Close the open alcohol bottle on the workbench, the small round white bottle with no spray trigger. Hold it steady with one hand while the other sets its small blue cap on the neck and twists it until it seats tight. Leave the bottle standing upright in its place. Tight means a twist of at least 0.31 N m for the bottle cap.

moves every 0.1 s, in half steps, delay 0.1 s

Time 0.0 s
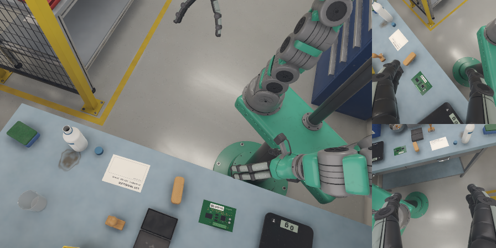C564 R518658417481582445411509545126t500425646i512574647m488574647e593597445 L559676306458584534584521550126t500575645i512426647m488426647e649601284

hold
R494502492502496502500t500501500i500499500m500499500
R482508482504492506500t500509503i500493502m500493502
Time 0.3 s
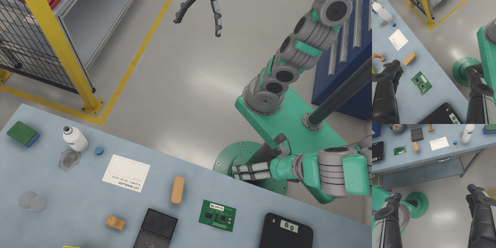C564 R517658416481582446410508544126t500425646i512573647m488573647e593597445 L559676306458584534584521550126t500575645i512426647m488426647e649601284

R466516468508486512500t500502500i500498500m500498500
R452522456512480516500t500504499i500496499m500496499
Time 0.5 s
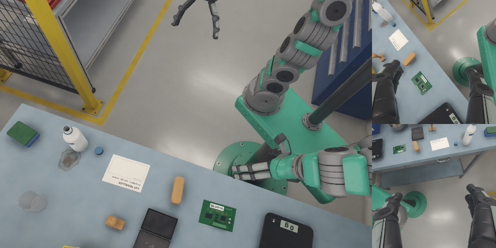C564 R514660413480582447408503539122t500430647i512570648m488570648e590597444 L559676306458584534584521550126t500575645i512426647m488426647e649601284

R442526444516474520500i500498499m500498499
R434532434518470522500t500503499i500497499m500497499
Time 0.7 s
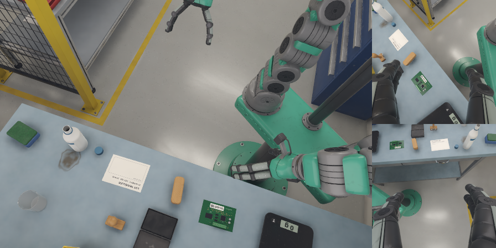C564 R507663407480584450405495530120t500431646i512568647m488568647e584597440 L559676306458584534584522550126t500575645i512426647m488426647e649601284

R426534430520468522500t500503500i500496500m500496500
R424536428520466524500t500504500i500495500m500495500
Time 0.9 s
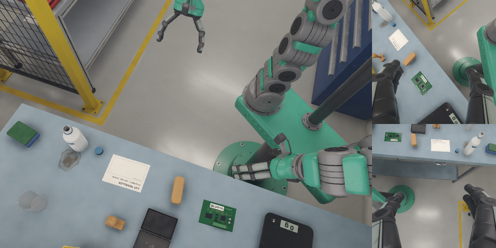C564 R502666401479586453403488520118t500432645i512567647m488567647e581596438 L559676306458584534584522550126t500575645i512426647m488426647e649601284

R426536426520466524500i500495500m500495500
R426536426520466522500t500504500i500495500m500495500
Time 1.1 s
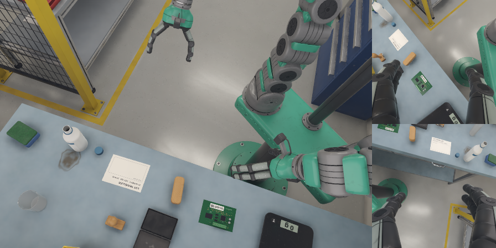C564 R491670391478588457403477502111t500435646i512563647m488563647e568597430 L559676306458584534584522550126t500575645i512426647m488426647e649601284

R426536426520464522500t500508500i500495500m500495500
R426538428520464522500t500508500i500495500m500495500
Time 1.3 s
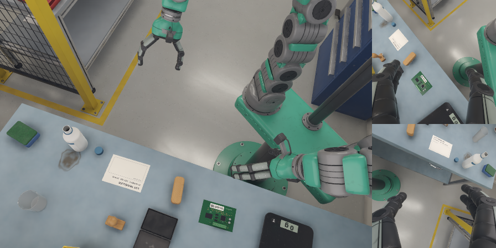C564 R485673385478589460405472491107t500436646i512561647m488561647e563597427 L559676306458584534584522550126t500575645i512426647m488426647e649601284

R424536428520464522500t500509500i500495500m500495500
R424536426522464520500t500506500i500495500m500495500
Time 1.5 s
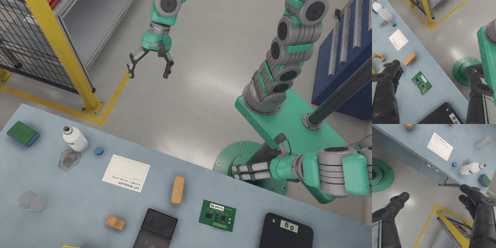C564 R477677378476590464409466475099t500442646i512558647m488558647e555598421 L559676306458584534584522550126t500575645i512426647m488426647e649601284

R424536426522464520500t500506500i500495500m500495500
R424534426522464518500t500505500i500495500m500495500
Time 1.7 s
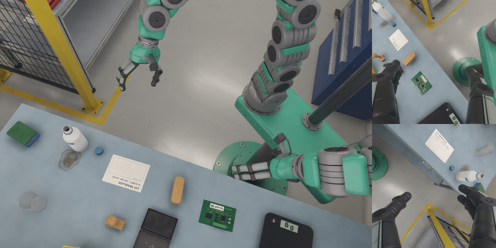C564 R466682368475592469418463456091t500447646i512554647m488554647e542601409 L559676306458584534584522550126t500575645i512426647m488426647e649601284

R424538426522464516500t500506500i500495500m500495500
R424536428522464518500t500505500i500495500m500495500
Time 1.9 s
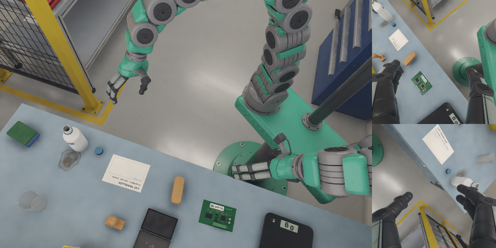C564 R460685362474593473425463445086t500449646i512552647m488552647e538602404 L559676306458584534584522550126t500575645i512426647m488426647e649601284

R426542428522462514500t500506500i500495500m500495500
R426544430524460512500t500505500i500495500m500495500
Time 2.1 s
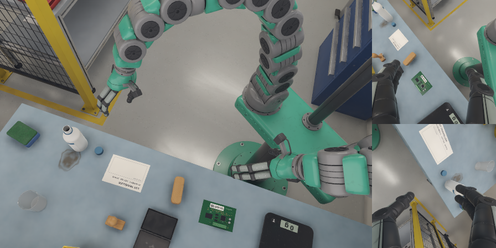C564 R450690352473594477438465429079t500453646i512549647m488549647e526608390 L559676306458584534584522550126t500575645i512426647m488426647e649601284

R430552432524460508500t500506500i500495500m500495500
R434558438524460502500i500495500m500495500
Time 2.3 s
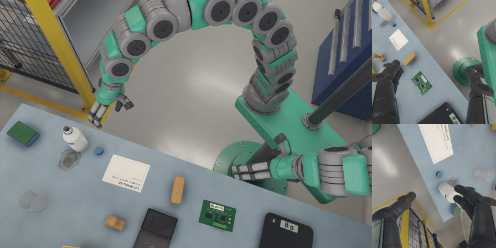C564 R442695345474595482451471418073t500456646i512546647m488546647e517613381 L559676306458584534584522550126t500575645i512426647m488426647e649601284

R446562448522462496500t500506500i500495500m500495500
R458564460520468492500t500504500i500495500m500495500
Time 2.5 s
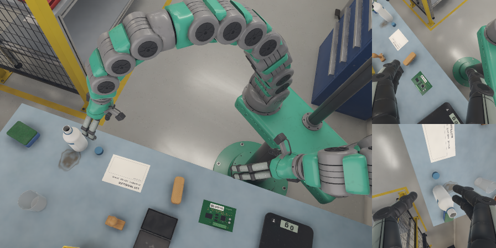C564 R438700340478596486461478411069t500458646i512544647m488544647e512617376 L559676306458584534584522550126t500575645i512426647m488426647e649601284

R466564470520470488500t500504500i500495500m500495500
R472566476516472484500t500505500i500495500m500495500
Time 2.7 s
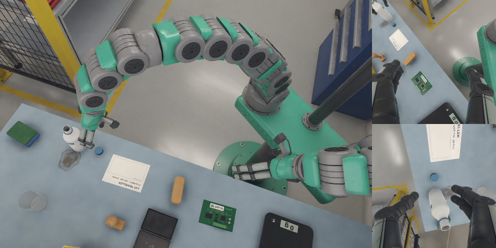C564 R433708335485599492473489404062t500462646i512541647m488541647e501629364 L559676306458584534584522550126t500575645i512426647m488426647e649601284

R480566486514476480500i500495500m500495500
R488556494512482482500t500504500i500495500m500495500
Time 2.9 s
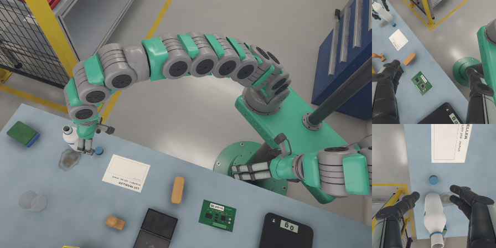C564 R431715334494600497482496402056t500464646i512538647m488538647e494638359 L559676306458584534584522550126t500575645i512426647m488426647e649601284

R496540496508488488500i500495500m500495500
R500522500504494492500t500504499i500497500m500497500
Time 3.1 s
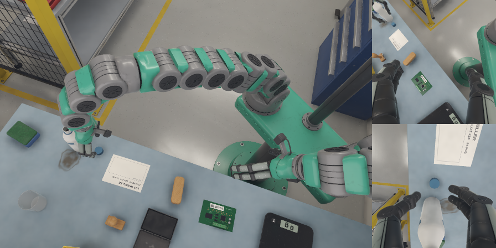C564 R431719333498600499486499401053t500466646i512536647m488536647e491642357 L559676306458584534584522550126t500575645i512426647m488426647e649601284

R500504500t500511498i500493499m500493499
Rt500501500i500498500m500498500
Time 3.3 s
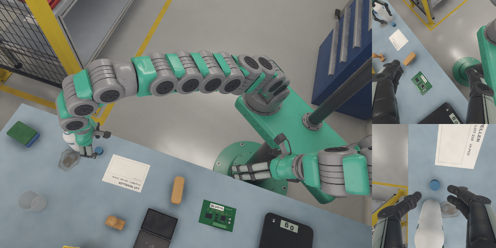C564 R430721333500600500488500401049t500468645i512534647m488534647e489645356 L559676306458584534584522550126t500575645i512426647m488426647e649601284

Rt500497500
R500502502t500496501i500500501m500500501
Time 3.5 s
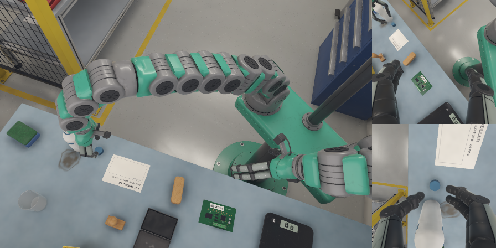C564 R431721333500600500488500401044t500470645i512531646m488531646e489646356 L559676306458584534584521550126t500575645i512426647m488426647e649601284

R500510500
R500522498
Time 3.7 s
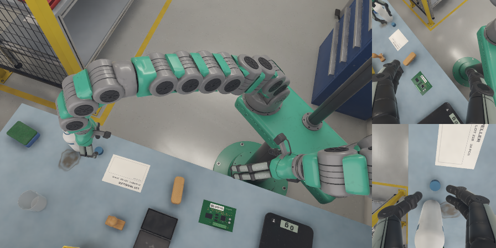C564 R431721333500600500487500401046t500468645i512532647m488532647e489646356 L559676306458584534584521550126t500575645i512426647m488426647e649601284

R500538498t500502500i500498500m500498500
R498552498t500506499i500495499m500495499
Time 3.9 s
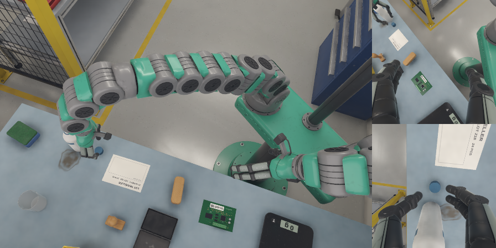C564 R431724333501600500487500401046t500468645i512531647m488531647e489646356 L559676306458584534584521550126t500575645i512426647m488426647e649601284

R498548498t500501500i500498500m500498500
R502538498t500505499i500495499m500495499
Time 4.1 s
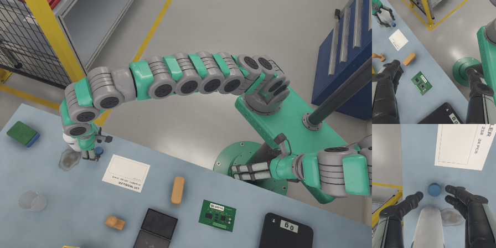C564 R430731333501600500487500401039t500472645i512528647m488528647e488650355 L559676306458584534584521550126t500575645i512426647m488426647e649601284

R502522498t500502500i500498500m500498500
Rt500504500i500495500m500495500
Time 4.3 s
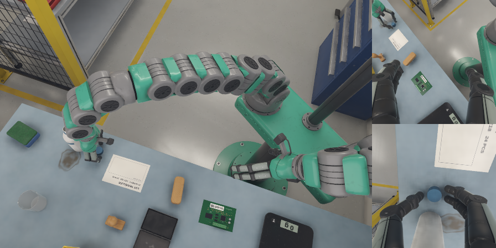C564 R431734333501600501487501401038t500472645i512527646m488527646e488650355 L559676306458584534584521550126t500575645i512426647m488426647e649601284

Rt500504500i500496500m500496500
Ri500495500m500495500
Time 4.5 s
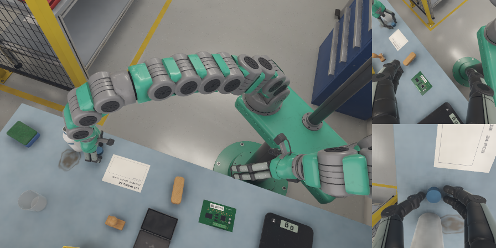C564 R431734333500600500487500401032t500475645i512524647m488525646e488650355 L559676306458584534584521550126t500575645i512426647m488426647e649601284

Rt500504500i500495500m500495500
Ri500495500m500495500
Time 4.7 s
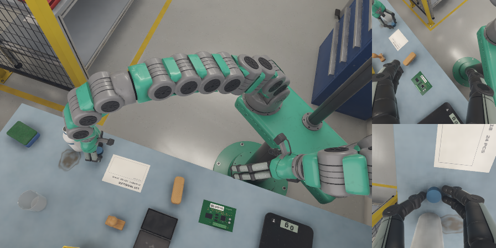C564 R431734333500600500487500401028t500477645i512522646m488522646e488650355 L559676306458584534584521550126t500575645i512426647m488426647e649601284

Rt500503500i500495500m500495500
Rt500504500i500495500m500495500
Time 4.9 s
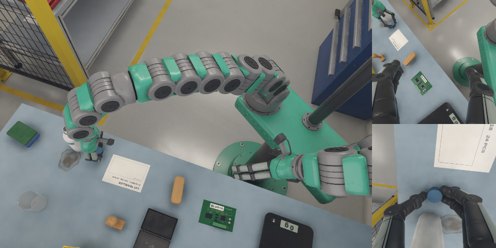C564 R431734333500600500487500401025t500478645i512520647m488520646e488650355 L559676306458584534584521550126t500575645i512426647m488426647e649601284

Rt500499500i500495500m500500501
Rt500502499i500498499m500498499
Rt500507498i500496498m500495498
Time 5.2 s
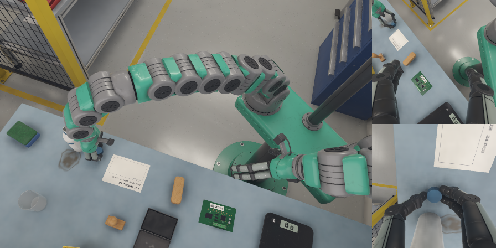C564 R431734333500600500487500401024t500478645i512518647m488519647e488650355 L559676306458584534584521550126t500575645i512426647m488426647e649601284

Rt500512496i500494497m500492497
hold
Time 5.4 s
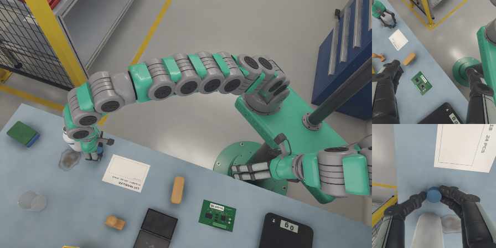C564 R431734333500600500487500401023t500478645i512518646m488519646e488650355 L559676306458584534584521550126t500575645i512426647m488426647e649601284

Ri500492498m500492498 Lt500499500i500501500m500501500
L490502502498504504500t500498501
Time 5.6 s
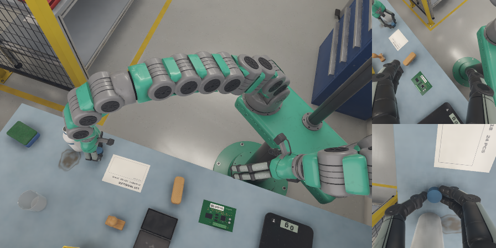C564 R431734333500600500487500401021t500480645i512518646m488518646e488650355 L559676306458584534584521550126t500575645i512426647m488426647e649601284

L472504506494512508500t500495502i500504502m500504502
L452508512488520514500t500498500i500503500m500503500
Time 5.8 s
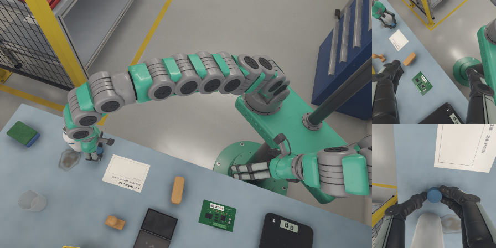C564 R431734333500600500487500401021t500480645i512518646m488518646e488650355 L558676306457584534584523549126t500574646i512427647m488427647e649601284

L434512516482528520500t500497499i500504500m500504500
R500494500 L416514518476536526500t500498499
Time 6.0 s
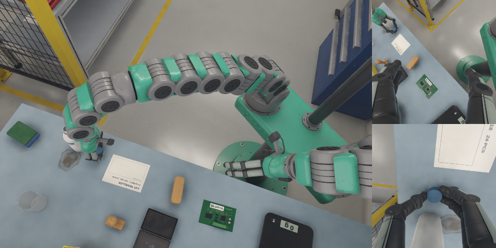C564 R431734333500600500487500401021t500480645i512518647m488518647e488650355 L553677307456583534586529542126t500572647i512429648m488429648e644602283

R500484500 L400516520472540532500t500496499i500503499m500503499
R500464502500496502500 L394518523470544534500t500496500i500504500m500504500
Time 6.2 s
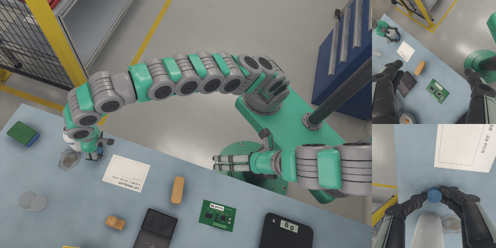C564 R431734333500600500487500401021t500480645i512518647m488518647e488650355 L543678309453582533588539527122t500570646i512431647m488431647e637603282

R500444502498492502500 L390516523468544536500t500496500i500504500m500504500
R504424506498482504500 L390518523466542534500t500496500i500504500m500504500
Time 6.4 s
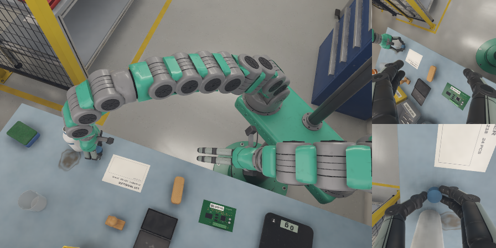C564 R431730333500600500489500401021t500480645i512518647m488518647e489648356 L532680311449580532586551507117t500568646i512433647m488433647e627606281

R512408512498466510500 L392518523464540534500i500505500m500505500
R518398518498450514500 L392516523464540536500t500492500
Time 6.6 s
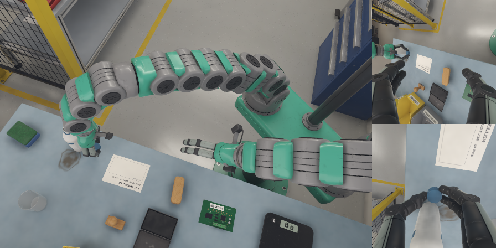C564 R431722333498600499495499400021t500480645i512518647m488518647e491643357 L519682314445578531578560486113t500565646i512436647m488436647e617609282

R520398522498440518500 L390516521462540536500t500492500i500504500m500504500
R524400526502434518500 L390514523462538534500t500491500i500504500m500504500
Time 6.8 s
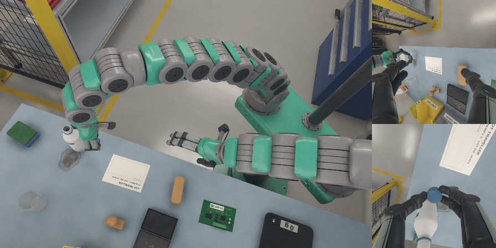C564 R433711335492600497513498401021t500480645i512518647m488518647e496634361 L507684316441575530567566466107t500563646i512439647m488439647e608612283

R528402528506430516500 L392520525460538534500t500494500i500505500m500505500
R532412534508430508500 L390516523458538534500t500495500
